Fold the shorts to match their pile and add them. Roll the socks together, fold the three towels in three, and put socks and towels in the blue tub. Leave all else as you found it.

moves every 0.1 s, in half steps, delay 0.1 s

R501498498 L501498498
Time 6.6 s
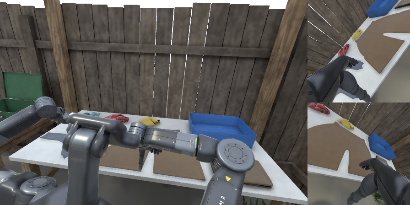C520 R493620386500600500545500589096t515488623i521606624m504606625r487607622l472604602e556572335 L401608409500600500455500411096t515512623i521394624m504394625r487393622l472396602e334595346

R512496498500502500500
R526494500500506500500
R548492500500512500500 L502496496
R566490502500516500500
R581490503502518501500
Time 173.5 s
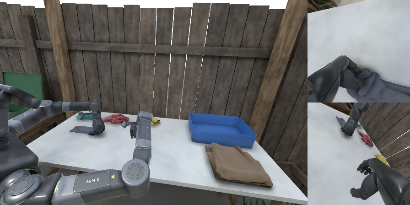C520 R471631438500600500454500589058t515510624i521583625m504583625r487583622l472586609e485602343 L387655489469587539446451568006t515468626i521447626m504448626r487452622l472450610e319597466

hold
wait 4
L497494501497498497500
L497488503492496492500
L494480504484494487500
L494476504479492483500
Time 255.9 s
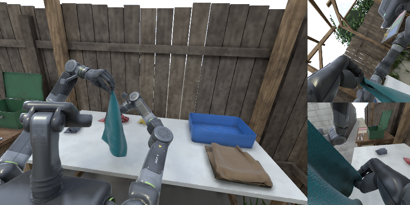C520 R434603429474574438408500540002t515535624i521552626m504551626r487553622l472552609e507594388 L445546416571571500443557558000t513461624i523451625m504450626r488453621l473451610e365585401

Rt500506500
Rt500504499i500498499m500499499
Rt502517494i499492497m500495497
Rt503530487i498484493m501491495
Rt505538480i497479490m501488494
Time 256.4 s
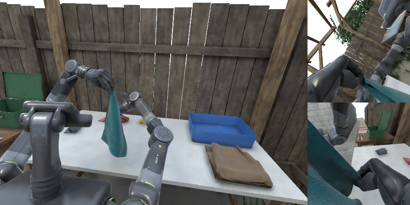C520 R434603429474574438408500540000t515536625i522550625m504549626r487547622l472549609e507594388 L445546416571571500443557558000t513461624i523451625m504450626r488453621l473451610e365585401

Ri498479490
hold
hold
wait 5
R507496503504502500500 L496496498502498501500
R516494509507506499500 L493492501503496503500
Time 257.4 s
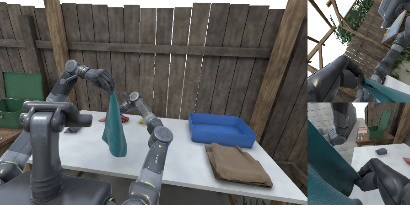C520 R434603429474574438408500540000t515537625i521549625m504548626r487547622l472549609e507594388 L445546416571571500443557558000t513461624i523451625m504450626r488453621l473451610e364585401

R526488515512510496500 L487490505505492504500
R533486520515512495500 L482488508507490505500
R541482526518514494500 L478488510508488506500
R542480528519516495500 L477488514508486506500
R544478529521518496500e530476486 L478492517508486506500
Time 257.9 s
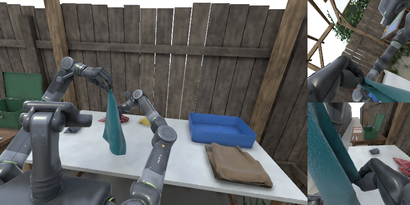C520 R440601434472581449412499547000t515537625i521549625m504548626r487547622l472549609e512592386 L441545418568573508437553557000t513461624i523451625m504450626r488453621l473451610e362582400

R542478528522518494500 L481494520510486506500
R540478528520518493500 L482494523510486506500
R538478524520516493500 L484494524510486506500
R536478524520516493500t505537481 L485498526508486508500
R533478525522518494500 L487498527508486508500
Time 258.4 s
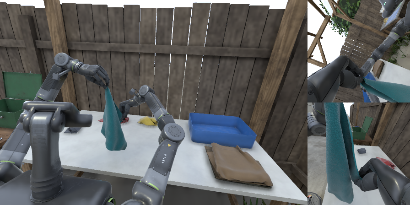C520 R451596443470590469420493559000t515537624i521549625m504549626r487547622l472549609e519587382 L436544425562575522427545552000t513461624i523451625m504450626r488453621l473451610e359579398

R531480524522518494500 L488500530510486506500
R529482523522518494500 L489500532510486506500
R528482522520516493500 L491502533510486506500
R529482523519516495500 L490504535510486506500
R529482523521518496500 L490508535510486506500
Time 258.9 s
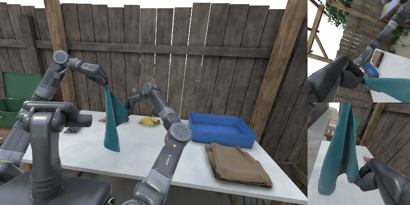C520 R459592450472595490429486569000t515538624i521549625m504549626r487547622l472549609e525584378 L432544434554577534419537546000t513461624i523451625m504449626r488453621l473451610e358575396

R529482523522518494500 L489508537508486508500
R529482525522518494500e518486484 L489510537510486508500e498492495
R529482525520516493500 L489512537510486506500e493494495
R527482524520516493500m501488493 L488514538510486506500
R527480524520518493500 L488516540508486506500
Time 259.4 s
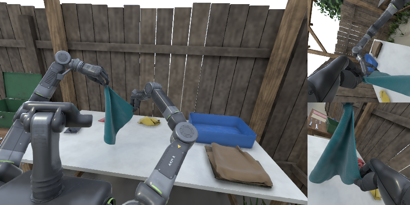C520 R466588458476596512439476575000t514538624i521549625m504549626r487547622l472549609e530581374 L429547444544576547412528538000t513461624i523451625m504449626r488453621l473451610e357574395

R529478525522518494500 L490516544510486506500
R529478525522518494500 L490518544510486506500
R527478524522516494500 L492522546510486506500
R525476523520516493500 L491524548508486506500
R524474525519518495500 L492526551508484506500
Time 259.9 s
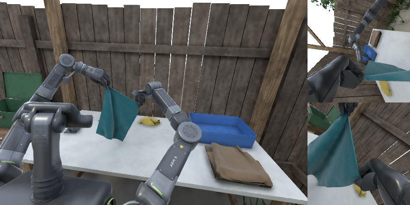C520 R474583466486593534449464578000t514538624i521550625m503548626r487547622l472549609e533578371 L426553458533574558406520528000t513460624i523451625m504449626r488453621l473451610e358575396

R522474524521518496500 L492524551510484506500
R522474524522518494500 L493528553510486506500
R521472522520516493500 L494528556510486506500
R520470524520518493500 L497532559510486506500
R519470523522518494500e492482499 L499534560510486506500
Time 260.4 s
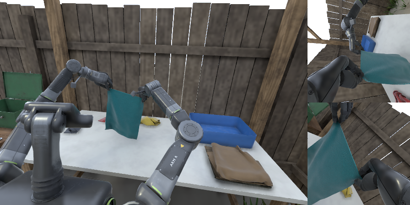C520 R480576473496586551459453578000t514538624i521550625m503548626r487547622l472549609e532576370 L425560472521571567402513518000t512458623i523452625m503447627r488453621l473451610e361577398

R515470521520516493500 L500534558508486506500
R513472516518514494500 L500528552508486506500t507478489
R510480513514512497500 L500524541507488505500
R509484510510510498500 L498518532505492504500m502516492
L495510517
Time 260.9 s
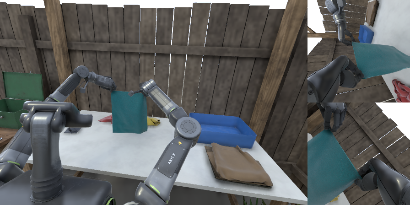C520 R483570479507578563466443575000t514539624i521550626m503548625r487547622l472549609e530573370 L426568485512567573401507509000t510455622i522456623m503443629r488453621l473451610e367579399

R505492498503502499500 L493502506502496501500
R506496496
hold
hold
hold
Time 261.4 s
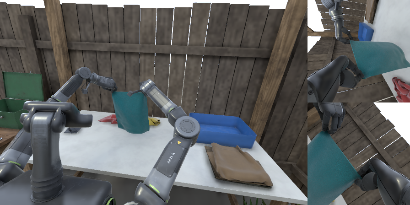C520 R483569480509576564466442574000t514539624i521550626m503548625r487547622l472549609e530572370 L426569487510567574401507508000t510455622i522456624m506444629r488453621l473451610e368579399

hold
hold
hold
Ri497478489
hold
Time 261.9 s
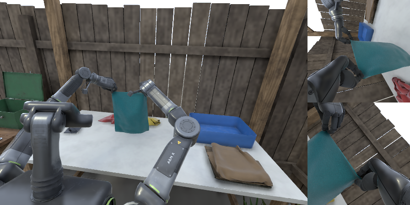C520 R483569480509576564467442574000t514539624i521550626m503548626r487547622l472549609e530572370 L426569487510567574401507508000t510455622i522456624m506444629r488453621l473451610e368579399

Ri497478489
hold
hold
hold
hold
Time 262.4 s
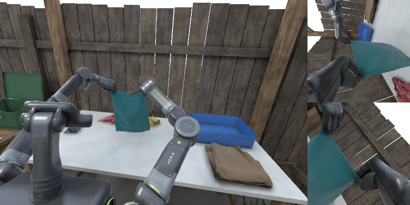C520 R483569480509576564467442574000t514539624i522550626m503548626r487547622l472549609e530572370 L426569487510567574401507508000t510455622i522456623m506444628r488453621l473451610e368579399

hold
hold
hold
hold
hold
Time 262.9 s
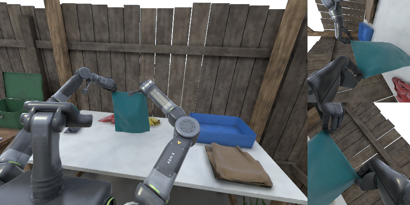C520 R483569480509576564467442574000t514539624i522550626m503548626r487547622l472549609e530572370 L426569487510567574401507508000t510455622i522456624m506444628r488453621l473451610e368579399

hold
hold
hold
R503508497502500501500 L494510498497500501500
R502522496 L497522497495500502500
